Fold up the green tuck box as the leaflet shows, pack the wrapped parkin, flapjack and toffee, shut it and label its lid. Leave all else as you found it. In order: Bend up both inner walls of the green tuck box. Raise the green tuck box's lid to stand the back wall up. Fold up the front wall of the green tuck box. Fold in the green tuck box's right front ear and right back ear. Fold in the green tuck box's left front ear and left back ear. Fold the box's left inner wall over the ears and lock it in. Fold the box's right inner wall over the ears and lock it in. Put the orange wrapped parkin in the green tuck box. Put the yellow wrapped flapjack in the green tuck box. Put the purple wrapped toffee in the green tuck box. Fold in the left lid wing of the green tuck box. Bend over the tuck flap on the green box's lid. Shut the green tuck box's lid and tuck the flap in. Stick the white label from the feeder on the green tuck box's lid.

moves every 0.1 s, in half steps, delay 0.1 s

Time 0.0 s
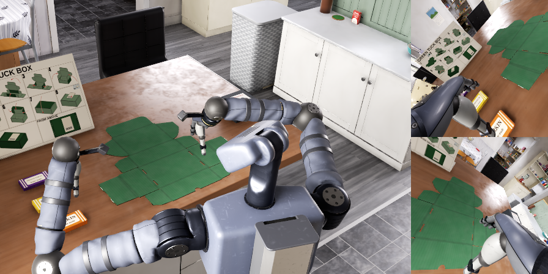C535 R505763611500600500472500596096t515488623i521606624m504606625r487607622l472604602e591728603 L410768559500600500528500404096t515512623i521394624m504394625r487393622l472396602e410776480

hold
R500496500 L500496500
R500486500e500486500 L500486500e500486500
R500472500e500470500 L500470500e500472500
R503458499e500460500 L501458498e500458500
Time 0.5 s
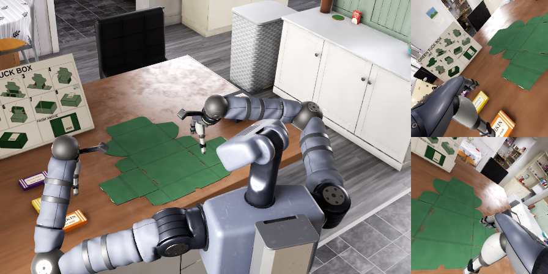C535 R505760611500600500472500596096t515488623i521606624m504606625r487607622l472604602e591725603 L410764559500600500528500404096t515512623i521394624m504394625r487393622l472396602e410773480

R503448499e501454498 L503448499e498448499
R500448500e501454498 L502448501e498448499
R500456500e500456500 L500456500e500456500
R500458500e500458500 L500458500e500458500
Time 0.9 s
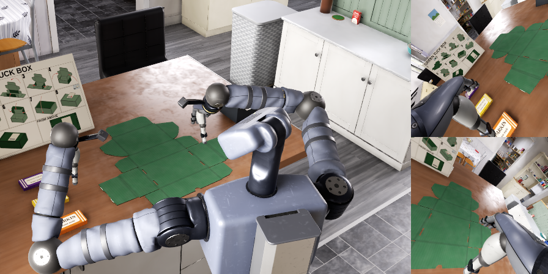C535 R505749611500600500472500596096t515488623i521606624m504606625r487607622l472604602e591715602 L410754559500600500528500404096t515512623i521394624m504394625r487393622l472396602e409762480

R500458500e500458500 L500458500e500458500
R500458500e500458500 L500458500e500460500
R501458498e500458500 L500458500e500460500
R500458500e500458500 L500458500e500458500
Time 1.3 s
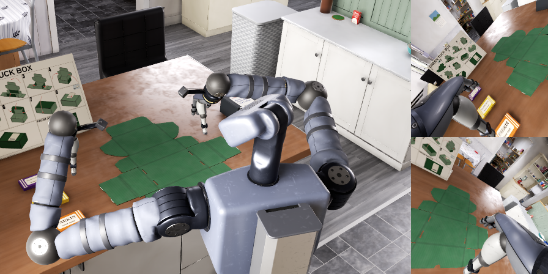C535 R505740611500600500472500596096t515488623i521606624m504606625r487607622l472604602e591706602 L410745559500600500528500404096t515512623i521394624m504394625r487393622l472396602e409753480

R500458500e500458500 L500458500e500458500
R502460501e502460501 L500460500e500460500
R503466499e502462501 L502466501e502466501
R500476500e501468503 L502476501e504478501
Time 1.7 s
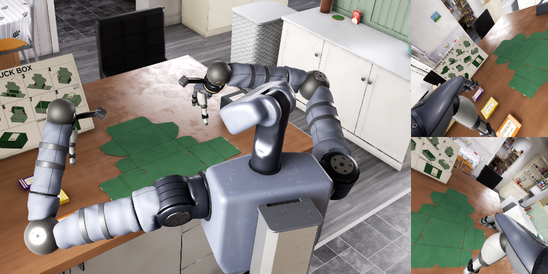C535 R505731611500600500472500596096t515488623i521606624m504606625r487607622l472604602e591697602 L410736559500600500528500404096t515512623i521394624m504394625r487393622l472396602e409744480

R500488500 L500488500
hold
L500500500
hold
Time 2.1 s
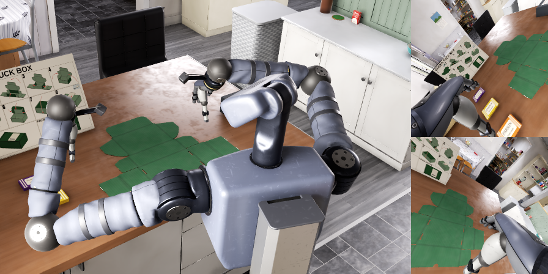C535 R505730611500600500472500596096t515488623i521606624m504606625r487607622l472604602e591695603 L410735559500600500528500404096t515512623i521394624m504394625r487393622l472396602e410743480

hold
hold
B501500494
B501500481
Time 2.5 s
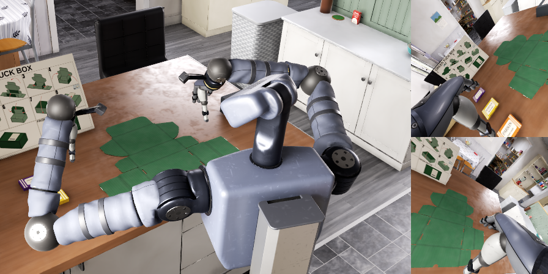C535 R505730611500600500472500596096t515488623i521606624m504606625r487607622l472604602e591695603 L410735560500600500528500404096t515512623i521394624m504394625r487393622l472396602e410743481

R501500503 B502500466
R505500504 L505498504 B504500453
B505500442
L504498506 B505500434
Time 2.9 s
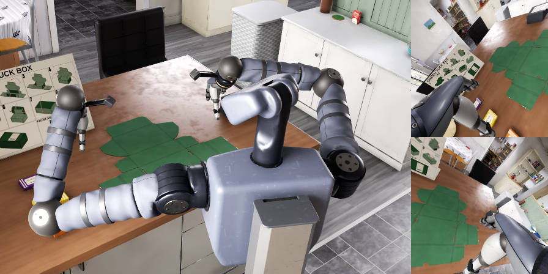C535 R521730617500600500485500599096t515488623i521606624m504606625r487607622l472604602e605695597 L420735578501600500515500401096t515512623i521394624m504394625r487393622l472396602e409743500

R504500501 B505500428
B506500426
B506500427
B506500430
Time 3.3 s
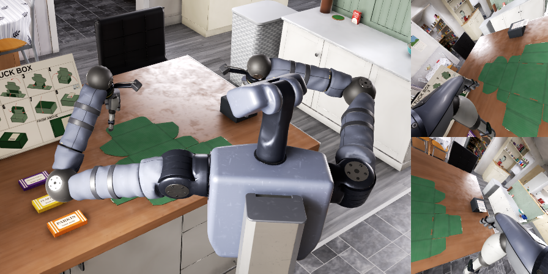C535 R549730622500600500507500600096t515488623i521606624m504606625r487607622l472604602e627695584 L442735606500600500494500400096t515512623i521394624m504394625r487393622l472396602e414743532

B505500436
B504500446
B503500458
R495498496 L498500495 B503500471
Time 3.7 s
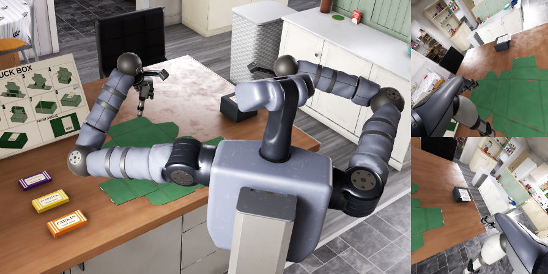C535 R571730622500600500523500597096t515488623i521606624m504606625r487607622l472604602e641695572 L462735624500600500477500403096t515512623i521394624m504394625r487393622l472396602e422743556

L495500496 B502500485
R496500501 L494500498 B506500496
B518500501
B533500501
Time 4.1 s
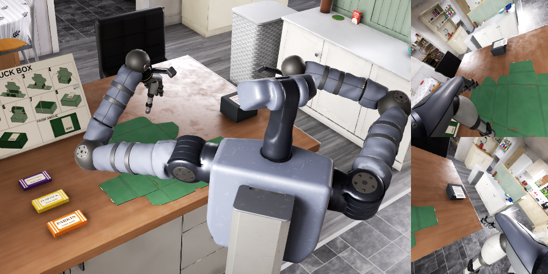C535 R574729623500600500525499597096t515488623i521606624m504606625r487607622l472604602e643695573 L465734628501600500475501403096t515512623i521394624m504394625r487393622l472396602e425743562

B542500500
B541500500
B529500499
B513500500
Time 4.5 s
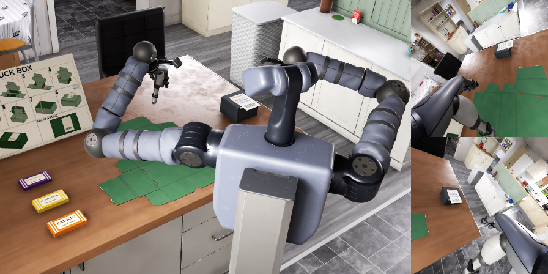C535 R579731643500600499525501597096t515488623i521606624m504606625r487607622l472604602e647695588 L471736647500600499475499403096t515512623i521394624m504394625r487393622l472396602e429743578

B502500505
R492488469 B499500514
B500500525
R497498501 B501500534
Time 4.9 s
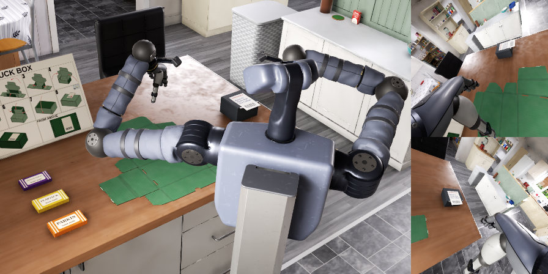C535 R574729639500600501522499598096t515488623i521606624m504606625r487607622l472604602e645695592 L465733640500600501478501402096t515512623i521394624m504394625r487393622l472396602e427743574

R501510522 L499510519 B503500542
B504500549
L499500502 B504500556
B504500562
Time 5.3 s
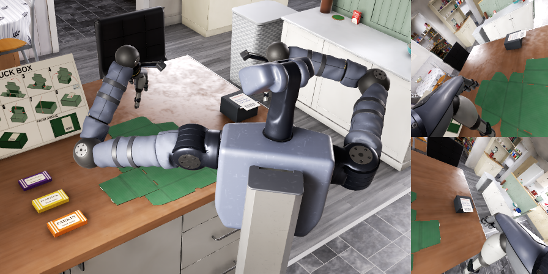C535 R556731647500600499508501600096t515488623i521606624m504606625r487607622l472604602e633695606 L449735632500600499492499400096t515512623i521394624m504394625r487393622l472396602e420743557

R497494486 L497494486 B504500568
B504500573
B505500577
B505500580
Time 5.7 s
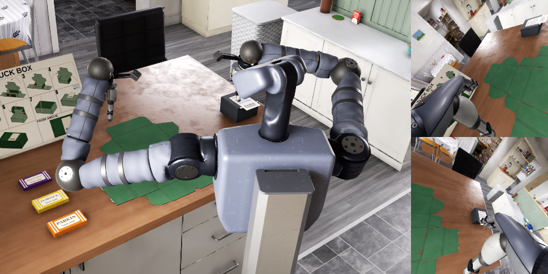C535 R528730645500600500486500599096t515488623i521606624m504606625r487607622l472604602e612695623 L427735607500600500514500401096t515512623i521394624m504394625r487393622l472396602e415744530

B505500582
B505500583
B506500583
B505500581
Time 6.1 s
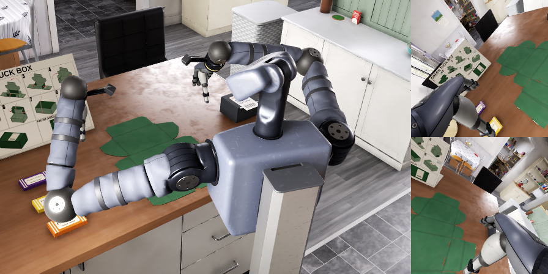C535 R498730637500600500462500593096t515488623i521606624m504606625r487607622l472604602e584695637 L408735575500600500538500407096t515512623i521394624m504394625r487393622l472396602e416744498

B505500579
L502500501 B505500575
R501498498 B505500571
B504500566
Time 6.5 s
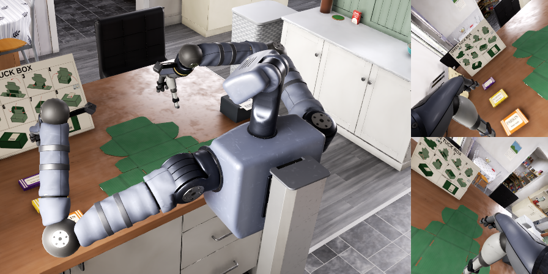C535 R472730624500600500443500582096t515488623i521606624m504606625r487607622l472604602e556695643 L399735544500600500557500418096t515512623i521394624m504394625r487393622l472396602e424744470

B504500560
B504500552
R503500503 B503500544
L501500504 B502500536
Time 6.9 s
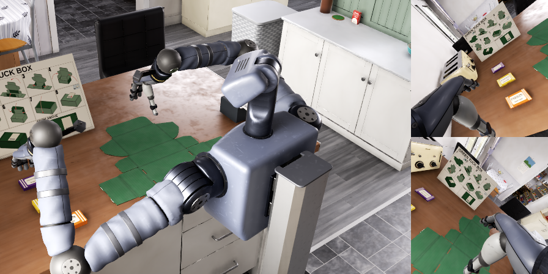C535 R456730611500600500430500572096t515488623i521606624m504606625r487607622l472604602e536695644 L397735520500600500570500429096t515512623i521394624m504394625r487393622l472396602e433744451

B502500528
B501500519
L501498503 B501500510
R503500503
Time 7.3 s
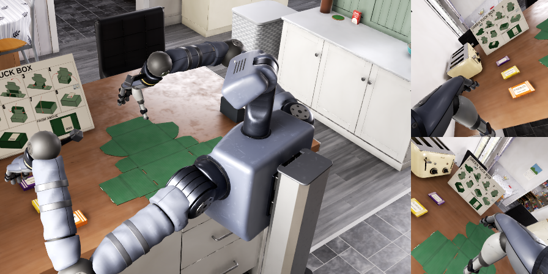C535 R450730605500600500426500567096t515488623i521606624m504606625r487607622l472604602e528695643 L397735511500600500574500433096t515512623i521394624m504394625r487393622l472396602e438743445

hold
hold
hold
L500500500
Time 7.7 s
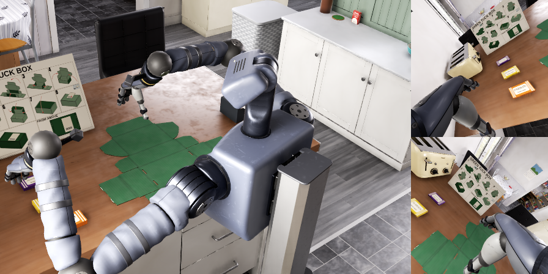C535 R451730606500600500426500567096t515488623i521606624m504606625r487607622l472604602e528695643 L397735512500600500574500433096t515512623i521394624m504394625r487393622l472396602e438743445

hold
hold
hold
Lm500502500
Li498500500m500519499r500511501l500502501
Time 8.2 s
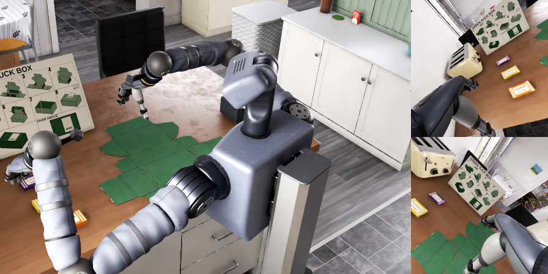C535 R451730606500600500426500567096t515488623i521606624m504606625r487607622l472604602e528695643 L397735512500600500574500433096t515512623i521394624m504394625r487393622l472396602e437743445

Li496500500m500544485r500542494l502524507
Li495500500m502555462r502563467l506554496
Lm502541456r503551448l507561468
Li498500500m502518469l504538454
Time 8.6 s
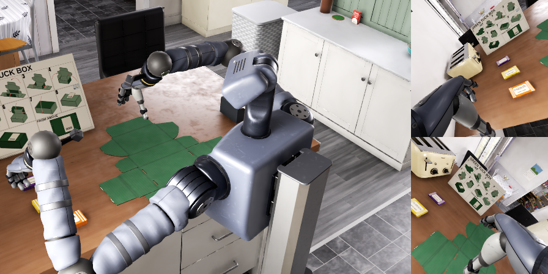C535 R451730606500600500426500567096t515488623i521606624m504606625r487607622l472604602e528695643 L397735512500600500574500433073t515512623i516395624m505452591r489456591l477450598e437743445

Ll502511463
Lm500501493l500500484
Lr500500495l501500494
L501502503
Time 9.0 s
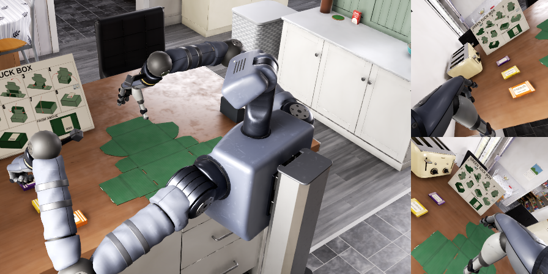C535 R451730606500600500426500567096t515488623i521606624m504606625r487607622l472604602e528695643 L397735512500600500574500433072t515512623i516395624m506456576r490460570l479461561e437743445

L502508507501506498500r500499497
L502520518499514496500e495514513
L503532533500524494500r500500499e492522523
L507542550501534492500e488530532
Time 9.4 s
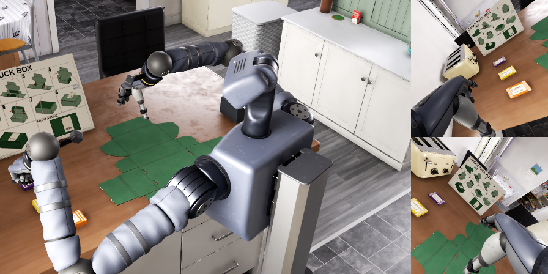C535 R451730606500600500426500567096t515488623i521606624m504606625r487607622l472604602e528695643 L397739516503600500567498426072t515512623i516394624m506457575r490460567l479461559e437746447

L513552564502542490500e487536542
L520556580503552491500e483538551
L528556593505558493500e482538561
L536552605508564496500
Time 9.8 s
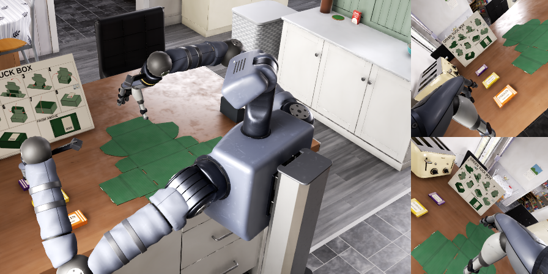C535 R451730606500600500426500567096t515488623i521606624m504606625r487607622l472604602e528695643 L401750532510600499535496407072t515512623i516394624m506457575r490460566l479461559e433753458

L546546615510568497500
L555542618511568500500e479524582
L562534616512566502500e482514579
L565526609513564505500e485508577
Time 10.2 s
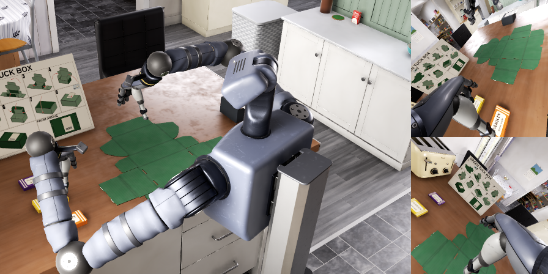C535 R450730606500600500426500567096t515488623i521606624m504606625r487607622l472604602e528695643 L413760557510599501485502401072t515512623i516394624m506457575r490460566l479461559e428759476

L566520599513560505500e485502576
L563514585512552507500e489500566
L553510570511542506500e492496557
L543508552509532505500e495494543
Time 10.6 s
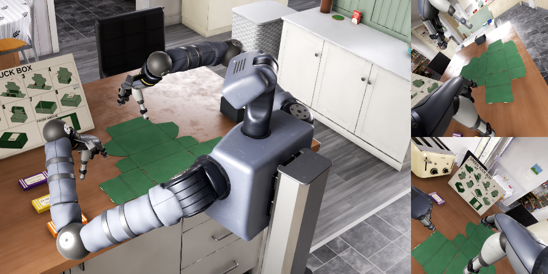C535 R451730606500600500426500567096t515488623i521606624m504606625r487607622l472604602e528695643 L425763577507600506448508415072t515512623i516394624m506457575r490460566l479461559e426758491

L530504534506522502500e498496529
L517502517504512501500e498498516
hold
hold
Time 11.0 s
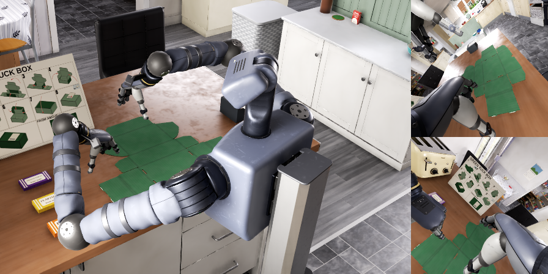C535 R451730606500600500426500567096t515488623i521606624m504606625r487607622l472604602e528695643 L430764582506600507439509422072t515512623i516394624m506457575r490460566l479461559e425758495

hold
L500500500
hold
Ri499500500m500490500r500497501
Ri497500500m500466493r500476499l501488505
Ri495500500m501445471r501442481l505457504
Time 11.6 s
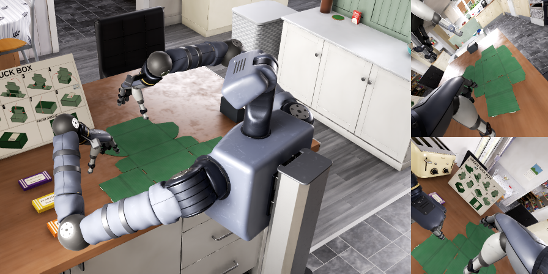C535 R451730606500600500426500567096t515488623i521606624m504600625r487605622l472604602e528695643 L430764582506600508439510421072t515512623i516394624m506457575r490460566l479461559e425758495

Ri495500500m502451457r502440455l507437481
Rm502473461r502462451l505450456
Rm501492479r501489467l503478458
Rm501498493r501499488
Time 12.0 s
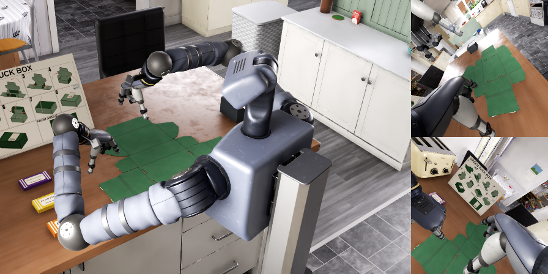C535 R451730606500600500426500567072t515488623i515605624m506544581r489540576l478538575e528695643 L430764581506600508439510421072t515512623i516394624m506457575r490460566l479461559e425758495

Rm500500495l500501491
Rm500500496r501500498
Rr500500498l500501497
R501500498498500499500r500501496
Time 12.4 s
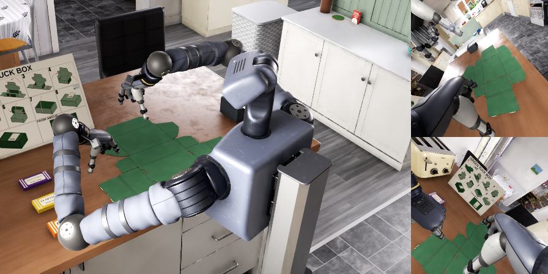C535 R451730606500600500426500567072t515488623i515605624m506544575r490540569l478539560e528695643 L430764581506600508439510421072t515512623i516394624m506457575r490460566l479461559e425758495

R502504494496500499500
R503510491490498498500r500500498
R505514485484498498500
R509516480478498496500
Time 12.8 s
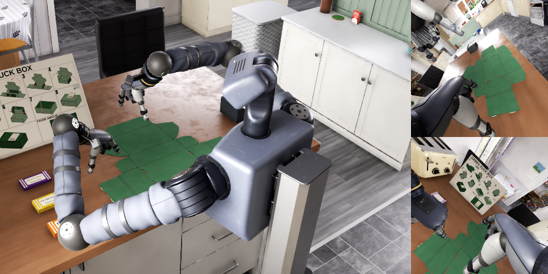C535 R451731604501600495425504566072t515488623i515605624m506544574r490540566l479540560e529697644 L430764581506600508439510421072t515512623i516394624m506457575r490460566l479461559e425758495

R512518473472498496500e509518512
R514522467466498494500e512522515
R516520461460498494500e512530515
R520516456454500492500e513540517
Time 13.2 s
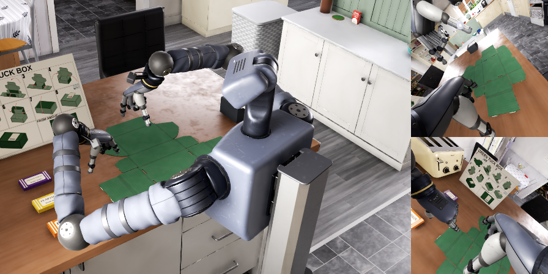C535 R454735597505596473425522562072t515488623i515605624m506544574r490540566l479540560e531702647 L430764581506600508439510421072t515512623i516394624m506457575r490460566l479461559e425758495

R523512453448500492500e517544519
R525504449442500490500e520548520
R527496448438502488500e523550519
R529484451435506487500e525550518
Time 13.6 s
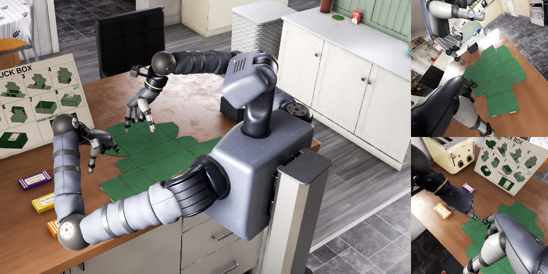C535 R459737585511577438428549548072t515488623i515605624m506544574r490540566l479540560e534712651 L430764581506600508439510421072t515512623i516394624m506457575r490460566l479461559e425758495

R530472453428508487500e530556517
R530458460424508485500e532562516
R529446472421510482500e536566513
R526436486418514479500e544562514
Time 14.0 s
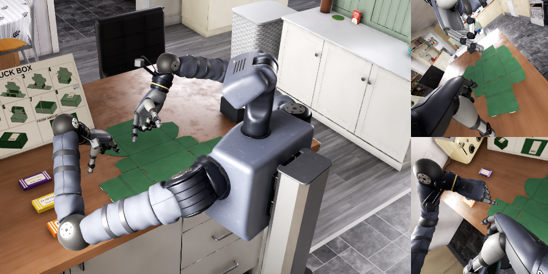C535 R466728574512533407437575518072t515488623i515605624m506544574r490540566l479540560e541725654 L430764581506600508439510421072t515512623i516394624m506457575r490460566l479461559e425757495

R523426502415516477500e547562511
R520418522413516475500e552562508
R516416544410516472500e554564503
R512420566409518469500e559564500
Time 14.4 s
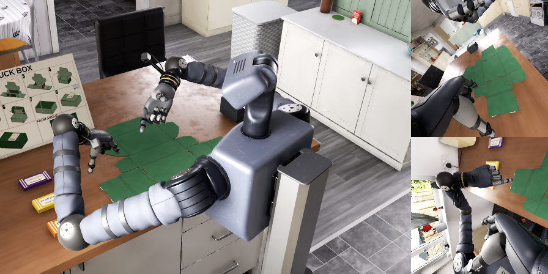C535 R470709576501470405451583474072t515488623i515605624m506544574r490540566l479540560e552738656 L430764581506600508439510421072t515512623i516394624m506457575r490460566l479461559e425758495

R508428590408518466500e563560497
R505438610409518465500e566556494
R503452627407518462500e572554490
R503472637406518459500e571548486
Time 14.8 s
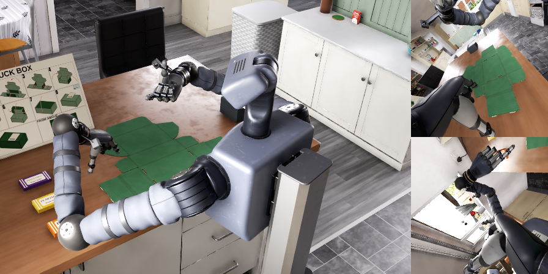C535 R470692598474421445464561429072t515488623i515605624m506544574r490540566l479540560e566749655 L430764581506600508439510421072t515512623i516394624m506457575r490460566l479461559e425758495

R504494646406516459500e574542484
R507516651408514460500e573536482
R509536650409512458500e573530480
R514556643409510456500e573520480
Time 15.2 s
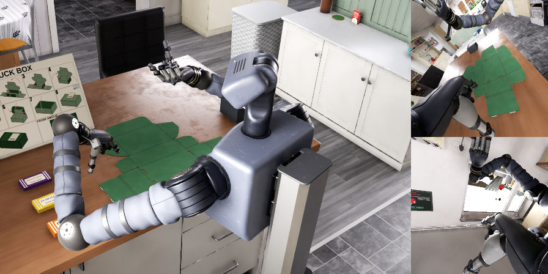C535 R470692633445417508466514407072t515488623i515605624m506544574r490540566l479540560e582756652 L430764581506600508439510421072t515512623i516394624m506457575r490460566l479461559e425758495

R518574632411508457500e572518477
R524588620413508460500e570510477
R530600609413508458500
R539612604416512455500
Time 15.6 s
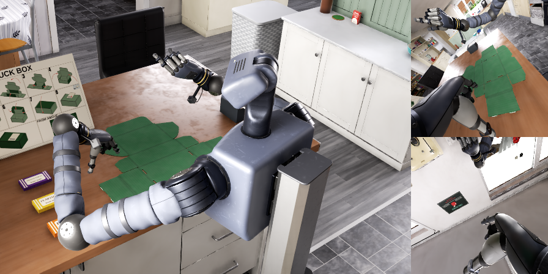C535 R473710662426460554458466416072t515488623i515605624m506544574r490540566l479540560e598757648 L430764582506600508439510421072t515512623i516394624m506457575r490460566l479461559e425758495

R550620597420516452500
R562620582427516448500e561488478
R569612561434514448500e554484479
R572602537439510450500e547486481
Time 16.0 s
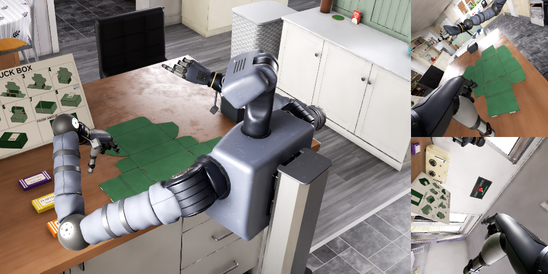C535 R485738682429524567433447448072t515488623i515605624m506544574r490540566l479540560e612754644 L430764582506600508439510421072t515512623i516394624m506457575r490460566l479461559e425758495

R575590517442506453500e540484483
R575576498447502457500e535480485
R573560486453498459500e534474489
R572546477459496462500e529474491
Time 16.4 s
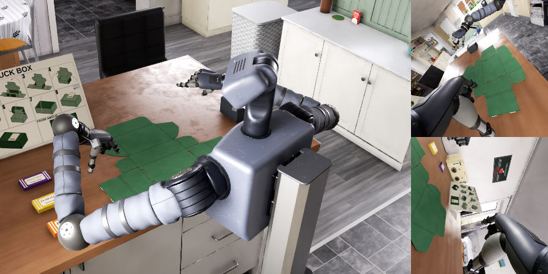C535 R501758684447569549415456471072t515488623i515605624m506544574r490540566l479540560e620749640 L430764582506600508439510421072t515512623i516394624m506457575r490460566l479461559e425758495

R567532473464494464500e523472496
R564522470469490468500e518474496
R560514471472488471500e516476497
R556508469475488474500
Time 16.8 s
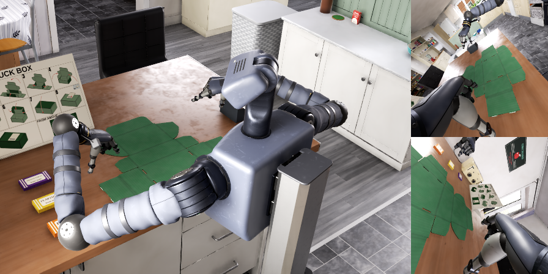C535 R517766677465590526408471475072t515488623i515605624m506544574r490540566l479540560e625745639 L430764581506600508439510421072t515512623i516394624m506457575r490460566l479461559e425758495

R553502470479490475500
R548498473482488479500
R542494473483488481500
R537492475485490484500e508478501
